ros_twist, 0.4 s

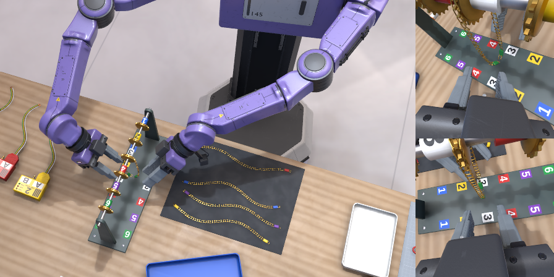R 577 -398 71, 12 63 -77, 98 -19 0, 40. L 590 -300 69, 45 -63 -63, -88 -20 -44, 40. Camera 1214 -89 1524, -46 -4 -88, -13 99 2

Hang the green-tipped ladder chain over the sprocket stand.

right_twist: {linear: {x: -0.006, y: -0.026, z: 0.014}, angular: {x: 0.00, y: 0.00, z: 0.00}}
right_gripper: {position: 0.040}
left_twist: {linear: {x: -0.012, y: 0.029, z: 0.011}, angular: {x: 0.00, y: 0.00, z: 0.00}}
left_gripper: {position: 0.040}
